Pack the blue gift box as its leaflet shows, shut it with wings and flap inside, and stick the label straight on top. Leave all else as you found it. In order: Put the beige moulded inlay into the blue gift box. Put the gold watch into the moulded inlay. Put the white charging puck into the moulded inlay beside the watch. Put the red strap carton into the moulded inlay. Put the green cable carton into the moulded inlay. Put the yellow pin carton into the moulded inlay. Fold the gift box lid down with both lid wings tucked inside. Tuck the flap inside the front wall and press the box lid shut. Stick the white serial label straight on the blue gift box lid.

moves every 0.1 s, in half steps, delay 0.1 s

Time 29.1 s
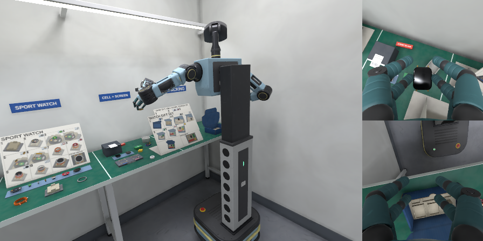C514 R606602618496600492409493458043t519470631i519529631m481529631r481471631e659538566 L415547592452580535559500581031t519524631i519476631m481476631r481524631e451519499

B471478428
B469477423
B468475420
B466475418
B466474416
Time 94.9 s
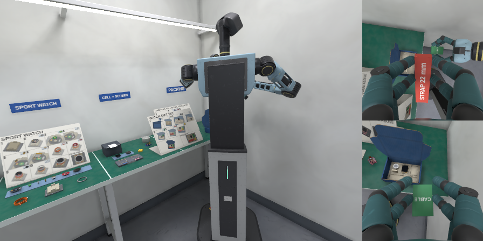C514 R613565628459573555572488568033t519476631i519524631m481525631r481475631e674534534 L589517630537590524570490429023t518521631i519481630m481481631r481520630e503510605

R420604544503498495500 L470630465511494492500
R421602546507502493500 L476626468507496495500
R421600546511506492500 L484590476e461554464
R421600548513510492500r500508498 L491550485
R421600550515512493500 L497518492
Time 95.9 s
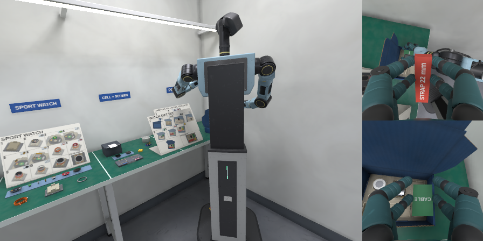C514 R582606652470568567575473560033t519476631i519524631m481525631r481475632e634547550 L584541625540586532572491431023t518521631i519481630m481481631r481520630e492523597

hold
hold
hold
hold
R500498498r500508498
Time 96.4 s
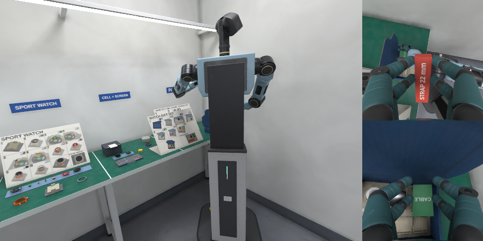C514 R580607653471567568576472559033t519476631i519524631m481525631r481475631e631547551 L584541625540586532572491431023t518521631i519481630m481481631r481520630e492523597

hold
R504496497 L502498498502500500500
Rm500492497
hold
R501498496
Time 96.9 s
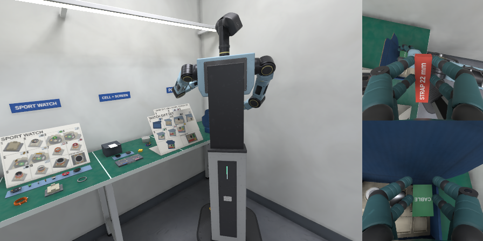C514 R581607653471567568576472559033t519476631i519524631m481525631r481475631e632547551 L584541625541586532572492431023t518521631i519481630m481481631r481520630e492523597

Rm500492498r500508499
hold
hold
R496516503502502498500
R493532507m500492499
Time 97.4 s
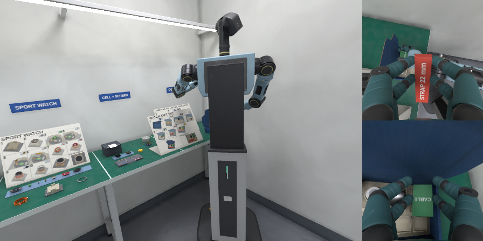C514 R581608653471567568576472559033t519476631i519524631m481525630r481475631e631547551 L584541625541586532572492431023t518521631i519481630m481481631r481520630e492523597

R493542505r500509498
R496542503
R500536498
R502530498
R501518496
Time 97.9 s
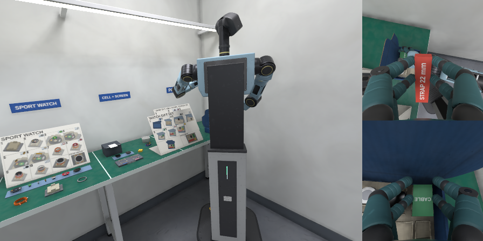C514 R580616654472567569576471559033t519476631i519524631m481525631r481475631e624545554 L584541625541586532572492431023t518521631i519481630m481481631r481520630e492523597

L501500496
R501502496
hold
hold
hold
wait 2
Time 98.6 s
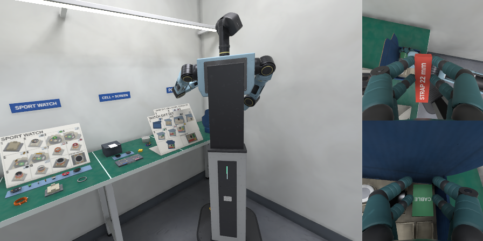C514 R580618654472567569576471558033t519476631i519524631m481525631r481475631e623545554 L584541625541586532572492431023t518521631i519481630m481481631r481520630e492523597

hold
R501496496
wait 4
Rt500495500i500505500m500497499r500503498
Rm500498499r500502498
Rr500501498
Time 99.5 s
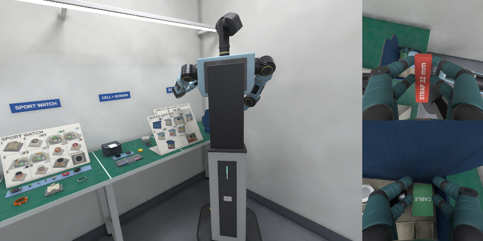C514 R580617654472567569576471558039t519472631i519527631m481526631r481475631e624545554 L584541625541586532572492431023t518521631i519481630m481481631r481520630e492523597

Rm500499499
Rm500500499r500501499
Rr500500499
Rm500501500r500499500
hold
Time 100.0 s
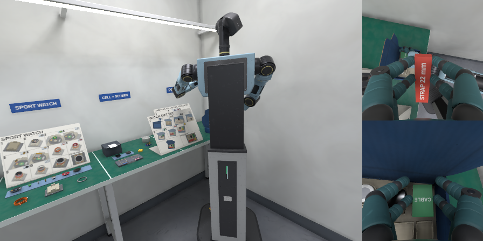C514 R580617654472567569576471558042t519471631i519529631m481527630r481473629e624545554 L584541625541586532572492431023t518521631i519481630m481481631r481520630e492523597

Rm500501500r500498501
Rm500502500r500498501
Rm500503501r500498501
hold
R502496498i500499500m500500501r500500501
R502476498t500504499i500494499m500493499r500506499
